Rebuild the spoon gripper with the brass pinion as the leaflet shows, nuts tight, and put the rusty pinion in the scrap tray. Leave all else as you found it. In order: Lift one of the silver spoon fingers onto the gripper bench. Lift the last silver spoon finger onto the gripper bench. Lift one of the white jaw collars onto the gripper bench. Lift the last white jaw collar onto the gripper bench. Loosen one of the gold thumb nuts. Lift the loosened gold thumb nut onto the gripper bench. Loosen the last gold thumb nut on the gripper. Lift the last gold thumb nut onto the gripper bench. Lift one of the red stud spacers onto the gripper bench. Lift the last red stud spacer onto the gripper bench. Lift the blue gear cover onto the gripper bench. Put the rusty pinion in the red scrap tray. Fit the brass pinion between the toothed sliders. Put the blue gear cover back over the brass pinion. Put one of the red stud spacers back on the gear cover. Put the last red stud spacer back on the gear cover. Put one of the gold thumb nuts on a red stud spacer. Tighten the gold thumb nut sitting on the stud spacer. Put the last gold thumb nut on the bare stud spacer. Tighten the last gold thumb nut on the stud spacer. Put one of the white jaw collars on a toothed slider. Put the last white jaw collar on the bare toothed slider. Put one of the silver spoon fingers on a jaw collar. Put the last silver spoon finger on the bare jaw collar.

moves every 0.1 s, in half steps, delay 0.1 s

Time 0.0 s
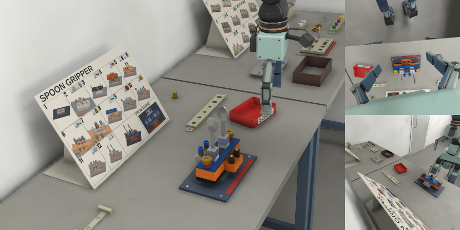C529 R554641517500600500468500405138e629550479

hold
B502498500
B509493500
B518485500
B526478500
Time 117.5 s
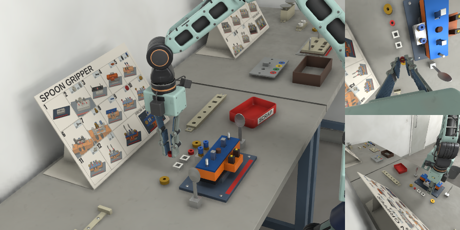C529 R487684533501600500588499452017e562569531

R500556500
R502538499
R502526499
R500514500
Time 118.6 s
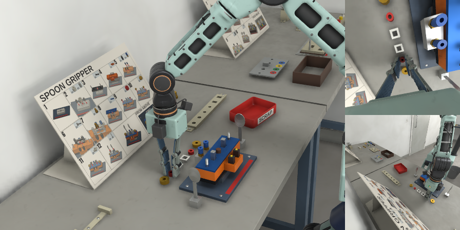C529 R487699533500600500588500452017e556575532

R500500500500500500540
R500500500500500500540
R500500500500500500540
hold
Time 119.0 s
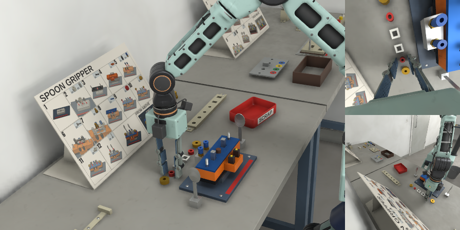C529 R487699533500600500588500452048e556575532

hold
hold
hold
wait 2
R500484500
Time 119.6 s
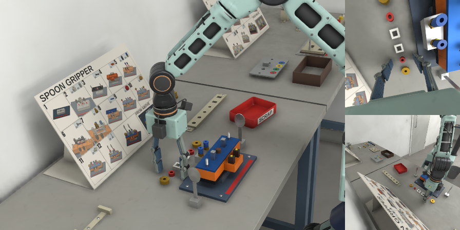C529 R487699533500600500588500452068e556575532

R500462500
R504436499
R510418497
R522408492
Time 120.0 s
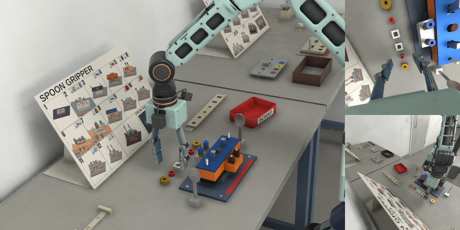C529 R488686533500600500588500452068e562569531

R537414485
R561434476
R578458469
R587482467
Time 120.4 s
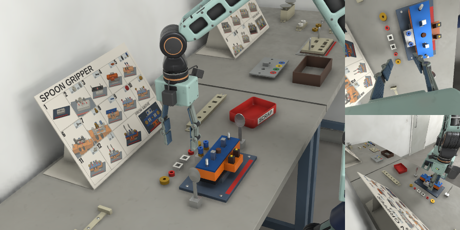C529 R500672528499600500588501452068e577559526

R586498469
R568508475
R543512483
R521510491
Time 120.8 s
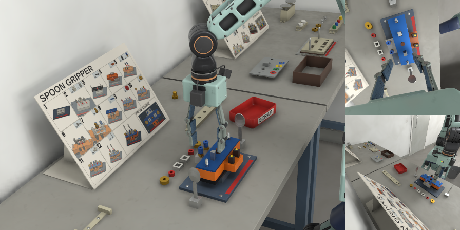C529 R513672523499600500588501452068e586554523

hold
hold
hold
hold
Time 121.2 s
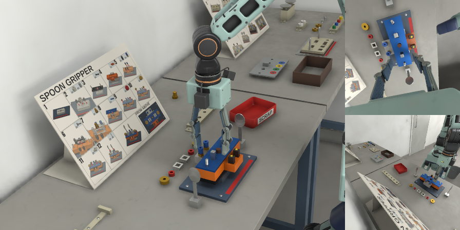C529 R515673522500600500588500452068e588554522

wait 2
R500512500
R501524502
R500530500
R502530499
